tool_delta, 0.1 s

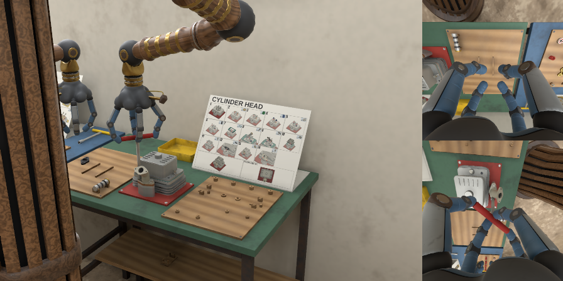R -250 595 1563, 0 100 0, -94 0 -34, 103, tips 0 -61 178, 15 0 178, 0 61 178, -13 0 178. L -494 617 1709, 0 100 0, -96 0 -28, 42, tips 0 31 179, 31 0 179, 0 -30 179, -31 0 179. Base. Camera 807, 0 36 93, 100 0 0

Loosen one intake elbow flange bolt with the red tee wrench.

R500500499500500452485t501529491i463500471m500459486r532499476 L500500500500500500501t500500500i500499500 B500500500
